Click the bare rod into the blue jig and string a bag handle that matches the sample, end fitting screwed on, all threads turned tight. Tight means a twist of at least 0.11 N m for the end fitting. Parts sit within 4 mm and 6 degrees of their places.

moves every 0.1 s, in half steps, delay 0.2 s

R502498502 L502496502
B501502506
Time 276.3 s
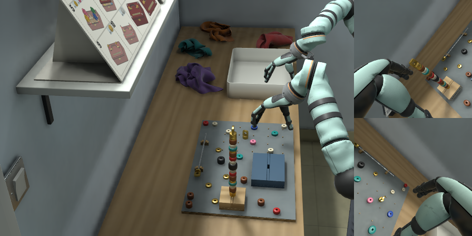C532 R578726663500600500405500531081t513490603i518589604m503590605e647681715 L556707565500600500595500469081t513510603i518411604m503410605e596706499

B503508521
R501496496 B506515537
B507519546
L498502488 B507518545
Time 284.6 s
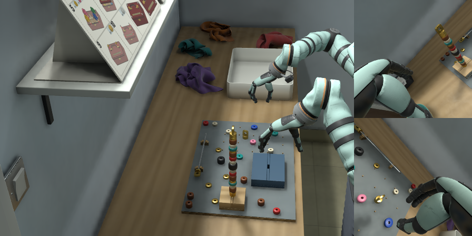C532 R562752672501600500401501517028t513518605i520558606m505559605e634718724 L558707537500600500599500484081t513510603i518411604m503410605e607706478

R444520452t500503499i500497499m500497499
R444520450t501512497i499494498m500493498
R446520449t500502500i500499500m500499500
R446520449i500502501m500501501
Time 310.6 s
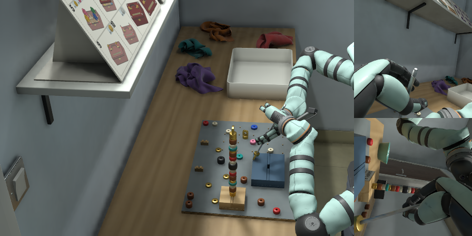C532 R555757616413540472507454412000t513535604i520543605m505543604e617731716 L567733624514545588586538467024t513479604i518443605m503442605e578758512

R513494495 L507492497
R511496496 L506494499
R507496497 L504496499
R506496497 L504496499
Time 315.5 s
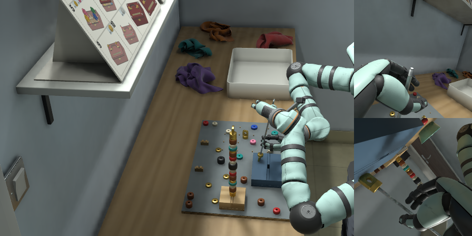C532 R559758618403493522478498403020t513524605i520556605m505556605e603740701 L561730626521548585591523465024t513479604i518443605m503442605e574749515

L500498502500500498500
hold
hold
hold
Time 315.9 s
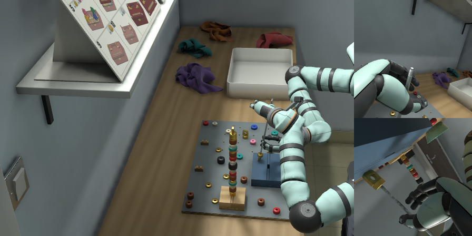C532 R560759618404487526473502404020t513524605i520556605m505556605e602742699 L560730627522548585591521465024t513479604i518443605m503442605e574748515

Rt500507499i500495500m500496500
hold
Rt500507500m500495500
Rt500504500i500495500m500495500
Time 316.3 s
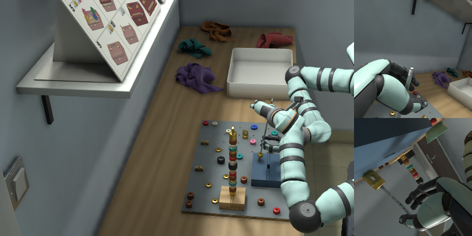C532 R560759618404487526473502404015t513526605i520554605m505554605e602742699 L560730627522548585591521465024t513479604i518443605m503442605e574748515

Rt500503500i500495500m500495500
Rt500505500i500495500m500495500
Ri500495500m500495500
Rt500499500i500495500m500497500
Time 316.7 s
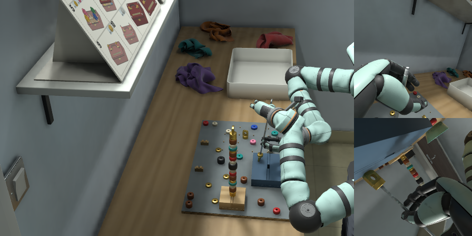C532 R560759618404487526473502404005t513531605i520549605m505549605e602742699 L560730627522548585591521465024t513479604i518443605m503442605e574748515

Rt500504498i499498499m500499499
Rt501509497i498497498m500498498
Rt501511496m500498498
Rm500497499
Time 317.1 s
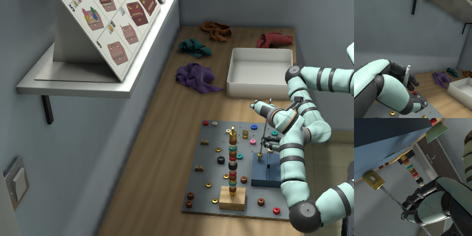C532 R560759618404487526473502404002t513531605i520545606m505546605e602742699 L560730627522548585591521465024t513479604i518443605m503442605e574748515

Ri499496498m500496498
hold
Rt501508498
R502496500500498500500 L503494495t500495500i500505500m500505500
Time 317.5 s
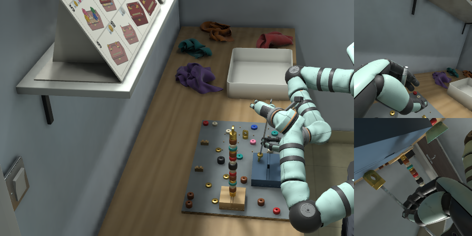C532 R560759618404487526473502404001t513533604i520546605m505547605e602742699 L560730627522548585591521465024t513479604i518443605m503442605e574748515

R502492500502498498500 L506492491m500510500
R504488497504496497500 L509490484m500505500
R503488493504494497500 L510488480t500496500i500505500m500505500
R504488489503494495500 L510488476t500496500i500505500m500503500
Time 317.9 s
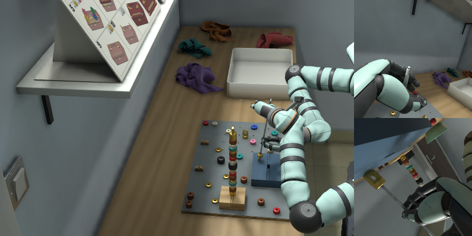C532 R560758618404488526474503403001t513533605i520546605m506546605e602741699 L560730626522548585591521465017t513476604i518446605m503446605e574748514

R508488486505492493500 L511490473t500496500
R509490484505492493500 L511492471t500492498i500505498m500503499
R511492482505492493500 L509494472t500499500i500501500m500501500
R512494479507492493500 L507496474
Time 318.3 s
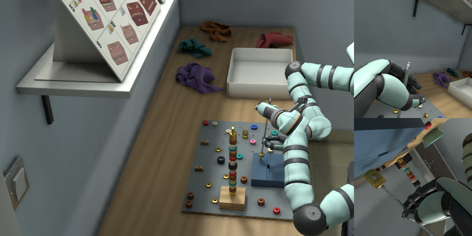C532 R560756615402491519480507402001t513533605i520546605m506546605e601736699 L562728620521548585591521465006t513471604i518452605m503452605e577746507

R512496479507492493500 L507498474t500502501m500499500
R511498482505492493500e494480491 L505500475
R509500484505492493500e495480493 L504504477
R508502486505492493500e497484496 L502504479
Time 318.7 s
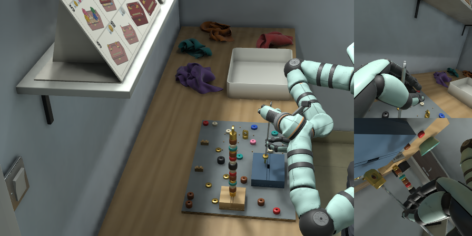C532 R562756611401495514485512402001t513533605i520546605m506546605e600734697 L563728615521548585591521465005t513470604i518452605m503452605e579745503

R504504489503492495500e498486498 L501504484
R503502493503494495500 L500504488
R504500497503496495500 L499504492
R502498498 L499500496
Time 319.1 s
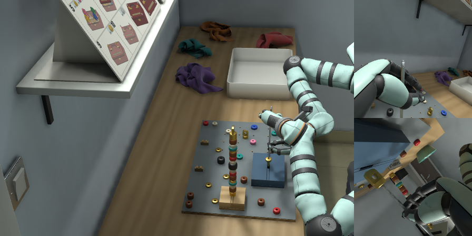C532 R563758608400500507493516402001t513533605i520546605m506546605e599729696 L563729610522547585591521465005t513470605i518452605m503452605e583746497

R502498500500498500500
Rt500508497i500496499
L502498502
hold
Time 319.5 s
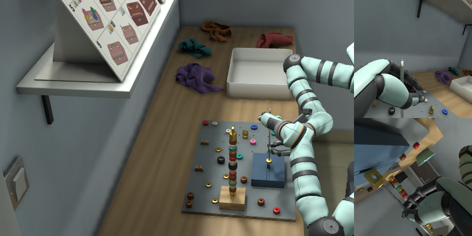C532 R563758607400501506495517402001t513533605i520546605m506546605e599729696 L563730609522548585591521465005t513470605i518452605m503452605e583746496

R502498500502502500500
R502498498504506501500
R502496498505508503500
R504496497503508504500
